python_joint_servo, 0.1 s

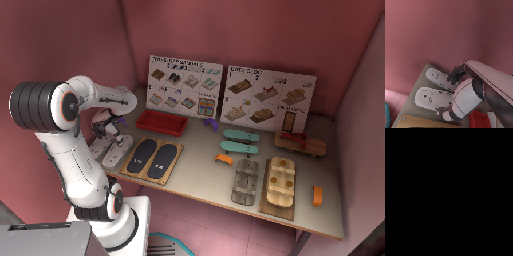R joints 7 -6 136 39 51 -115, 457 85 114, 2 1 -100, 54 84 1, 89, tips 22 12 177, 34 122 178, 9 122 178, -14 57 94, -31 56 84. Torso joints 460. Base. Camera -343 -293 902, 73 0 -68, -3 -100 -4
arm.servo_j([0.120, -0.103, 2.376, 0.675, 0.896, -2.010])
arm.gripper.move(0.089)
arm.move_thumb(0.022, 0.012, 0.177)
arm.move_index(0.034, 0.122, 0.178)
arm.move_middle(0.009, 0.122, 0.178)
arm.move_ring(-0.014, 0.057, 0.094)
arm.move_little(-0.031, 0.056, 0.084)
torso.move(0.460)
base.move(0.000, 0.000, 0.000)

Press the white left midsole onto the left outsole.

arm.servo_j([0.132, -0.026, 2.348, 0.645, 0.983, -2.183])
arm.gripper.move(0.088)
arm.move_ring(-0.014, 0.057, 0.093)
arm.move_little(-0.030, 0.056, 0.084)
